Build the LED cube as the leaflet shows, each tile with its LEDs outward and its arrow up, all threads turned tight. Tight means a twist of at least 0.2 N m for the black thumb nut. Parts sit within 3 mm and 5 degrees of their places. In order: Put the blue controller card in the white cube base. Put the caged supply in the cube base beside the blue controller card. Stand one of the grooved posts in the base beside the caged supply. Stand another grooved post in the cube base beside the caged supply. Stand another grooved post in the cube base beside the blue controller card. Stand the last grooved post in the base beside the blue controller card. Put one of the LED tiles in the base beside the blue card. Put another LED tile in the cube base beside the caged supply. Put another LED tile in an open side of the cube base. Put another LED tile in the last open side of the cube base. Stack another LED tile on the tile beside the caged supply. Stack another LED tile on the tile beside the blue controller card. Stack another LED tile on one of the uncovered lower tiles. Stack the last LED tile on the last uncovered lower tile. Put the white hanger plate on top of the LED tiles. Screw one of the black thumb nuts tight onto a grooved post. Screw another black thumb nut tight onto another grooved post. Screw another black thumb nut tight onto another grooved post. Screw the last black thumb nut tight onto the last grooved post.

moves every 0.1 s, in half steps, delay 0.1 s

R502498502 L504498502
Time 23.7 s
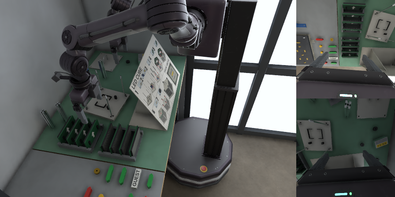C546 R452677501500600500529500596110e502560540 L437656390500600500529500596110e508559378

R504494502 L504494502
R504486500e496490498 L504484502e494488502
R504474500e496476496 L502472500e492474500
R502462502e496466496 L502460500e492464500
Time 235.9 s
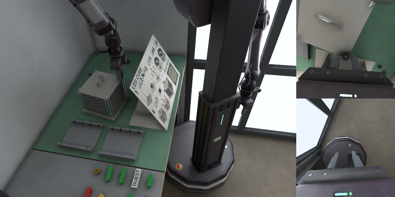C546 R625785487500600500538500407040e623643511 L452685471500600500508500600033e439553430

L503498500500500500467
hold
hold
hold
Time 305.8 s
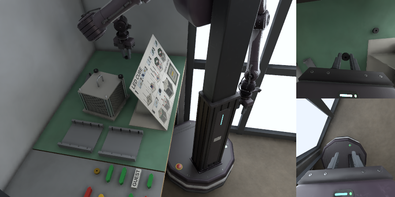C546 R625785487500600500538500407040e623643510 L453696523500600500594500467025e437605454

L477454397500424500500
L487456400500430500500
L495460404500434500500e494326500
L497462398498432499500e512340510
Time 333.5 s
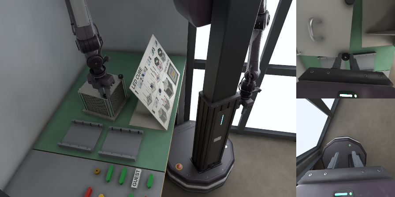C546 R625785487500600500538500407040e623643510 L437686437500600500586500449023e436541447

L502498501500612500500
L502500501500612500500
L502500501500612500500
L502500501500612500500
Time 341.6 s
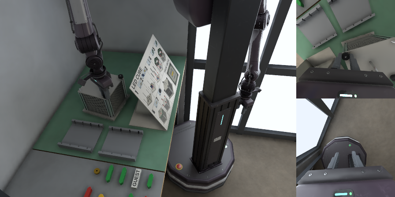C546 R625785487500600500538500407040e623643510 L437686437500600500431500573024e431547465

L502498501500500500519
hold
hold
hold
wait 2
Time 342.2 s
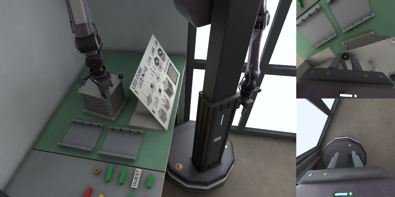C546 R625785487500600500538500407040e623643510 L437686437500600500432500573041e431547465

hold
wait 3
L504500498
hold
L503498497
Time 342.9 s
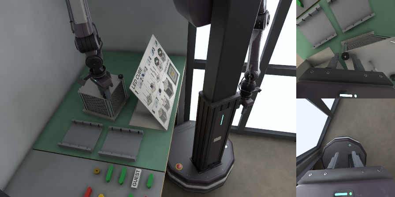C546 R625785487500600500538500407040e623643510 L437686437501600500432500573043e431547465

hold
hold
hold
Le502494486
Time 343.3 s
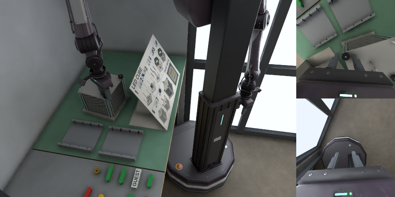C546 R625785487500600500538500407040e623643510 L437686437500600500432500573043e431547465

Le506488468
Le508486462
Le509486461
Le509488461
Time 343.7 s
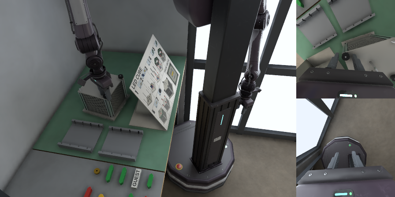C546 R625785487500600500538500407040e623643510 L437686437501600500432500573043e432545460

Le511490462
Le511490462
Le513492463
Le513494463
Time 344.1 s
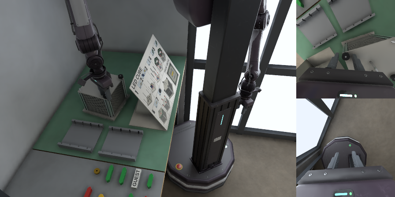C546 R625785487500600500538500407040e623643510 L437686437500600500432500573043e434542451

Le513496463
Le514496465
Le514498465
Le514498468
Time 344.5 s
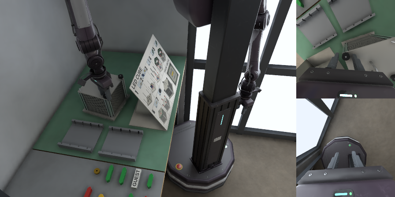C546 R625785487500600500538500407040e623643510 L437686437501600500432500573043e437541443

Le516500466
Le517500465
L502498501e517502465
Le518504463
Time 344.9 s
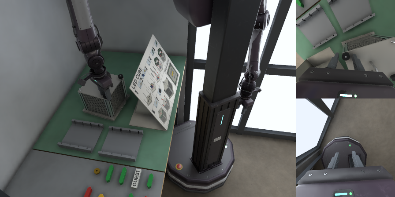C546 R625785487500600500538500407040e623643511 L437686437500600500432500573043e441541435

Le520504464
Le519504469
L503486500
L503470503
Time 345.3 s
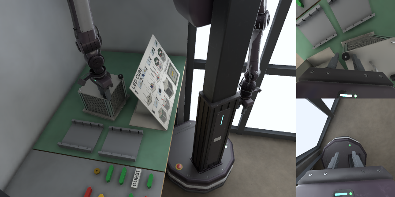C546 R625785487500600500538500407040e624643511 L437686437500600500431500573043e445542428

L510458516499496502500
L518456534499492502500
L526470562497488503500
L530486591496482505500
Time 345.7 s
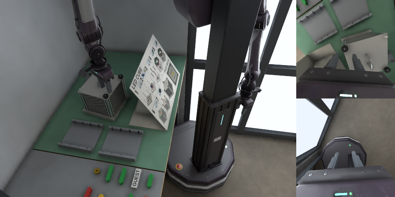C546 R625785487500600500538500407040e624643511 L440677442499600499428500570043e449535427

L529494611496478505500
L524496617496478502500
L518496618496478502500
L514496619495476503500
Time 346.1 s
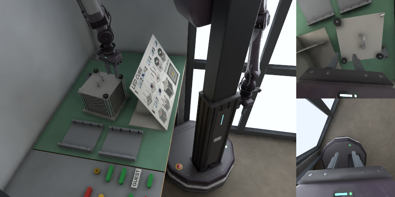C546 R625785487500600500538500407040e624643511 L445676466498600496418500558043e445541428

L517496619495476503500
L518496618495478503500
L525494616495478503500
L531494612493478505500e469624592
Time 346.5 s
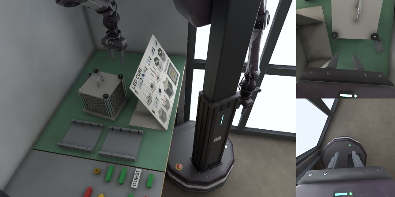C546 R625785487500600500538500407040e624643511 L449675493496600492409500542043e433564437

L531496587495482503500
L529496559496486502500e493552570
L530498539497488500500e494516563
L527496539499490502500e493498567
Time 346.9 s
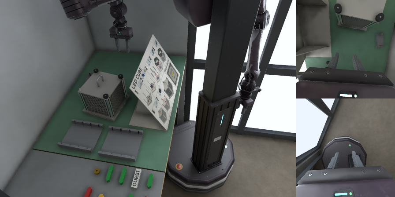C546 R625785487500600500538500407040e623643510 L455675511497599488405500530043e429584455

L534496544497490500500e495494577
L559496557494486500500e500494605
L585496569495480503500e513492634
L602496562495480503500e524484636
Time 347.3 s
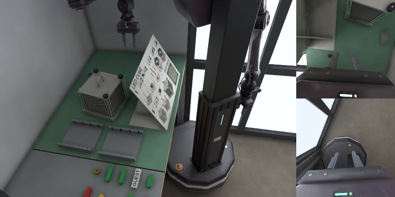C546 R624785487500600500538500407040e623643510 L465674522497599484402500520043e428583473

L608500546494482500500e535472626
L605520528497484500500e543484610
L591546516497486500500e547516587
L562570508498490499500e542542556
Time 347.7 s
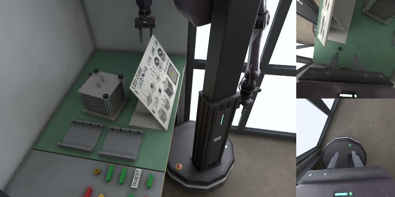C546 R625785487500600500538500407040e623643510 L488677532498598481400499507043e436579501

L534588503e533548533
L513598500
L501600498
L500598497
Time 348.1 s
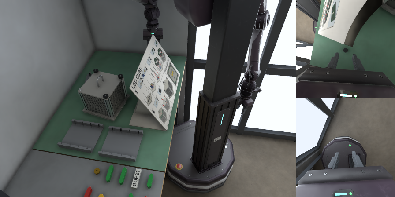C546 R625785487500600500538500407040e623643510 L494697533499598479400500503043e444589511

L501588498
L500564497
L500538497
L500516497
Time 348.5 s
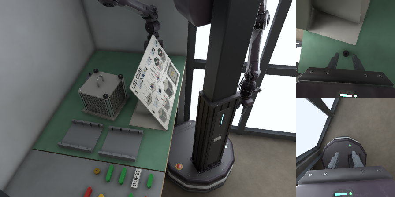C546 R625785487500600500538500407040e623643510 L494715533499598480400500504043e450599512

hold
hold
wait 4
L498500499
hold
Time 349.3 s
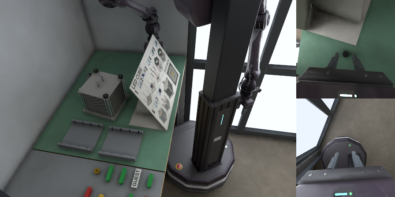C546 R625785487500600500538500407040e623643510 L494716533499598480400500504043e450600512

hold
L500500497
L500506497
L500514497
L500524497
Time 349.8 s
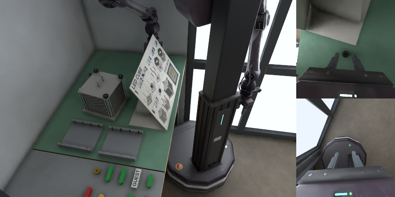C546 R625785487500600500538500407040e623643510 L494716533499598480400500504043e450600512

L500528497
L501524498
L501516498
L501508498
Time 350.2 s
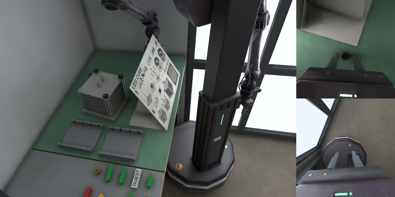C546 R625785487500600500538500407040e623643510 L494722533499598480400500504043e453604512

hold
hold
hold
L500498500500498500460
L500498500500498500460
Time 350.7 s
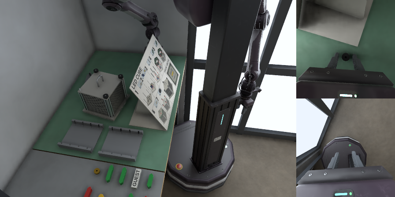C546 R625785487500600500538500407040e623643510 L494723533499598480400500504043e453604512

L500500497500500500460
L500500497
hold
L501498498500500500472
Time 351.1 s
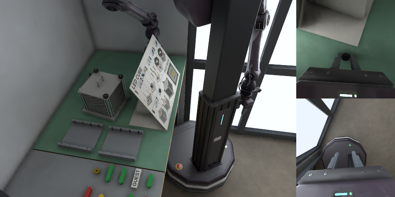C546 R625785487500600500538500407040e623643510 L494723533499598480400500503024e453604512

hold
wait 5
L498486499
L498468499
L501442498
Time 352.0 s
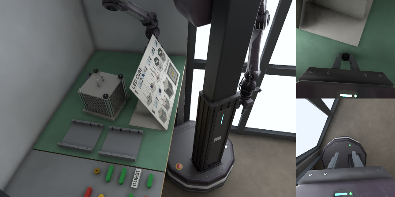C546 R625785487500600500538500407040e623643510 L494722533499598480400500503023e453604512

L501420496
L500406497
L500402497e473446495
L497398497500496500500e472442492
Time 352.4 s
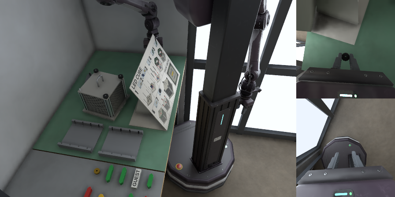C546 R625785487500600500538500407040e623643510 L494709533499598480400500503023e446595510

L491400495500490500500e472446484
L478412486497472500500e466440472
L464426480497452500500e459448450
L448454472498432499500e453470419
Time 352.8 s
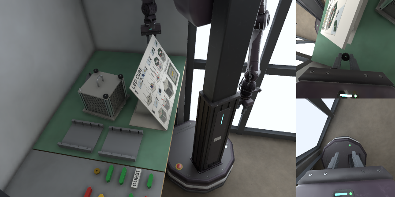C546 R625785487500600500538500407040e623643510 L491685532501598481400500492023e439582506

L436480464500418500500e453484395
L432492463500410500500e462492387
L433496462500408500500e473492386
L436498461500408500500e483492384
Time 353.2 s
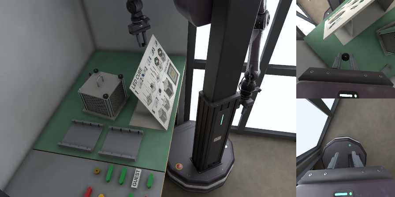C546 R625785487500600500538500407040e623643510 L478678525512598485422500437023e429577484

L437498463500410500500e495496385
L437496460500410500500e504490390
L437496460500408500500
L437496460500408500500
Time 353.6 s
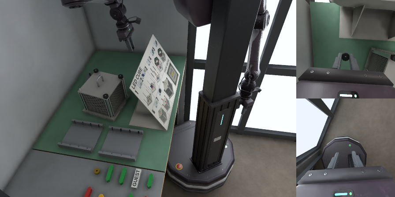C546 R625785487500600500538500407040e623643510 L463678517520598496482500402023e428575458

L440498457500410500500
L441496455500410500500
L439496454499410502500
L442496451499410502500
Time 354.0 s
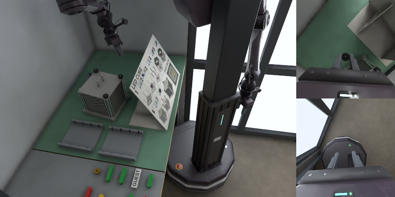C546 R625785487500600500538500407040e623643510 L449677508518598510551500414023e433571437

L443496449502408501500e541486430
L443496447502408501500e544492432
L443496444500408500500
L444496442500408500500
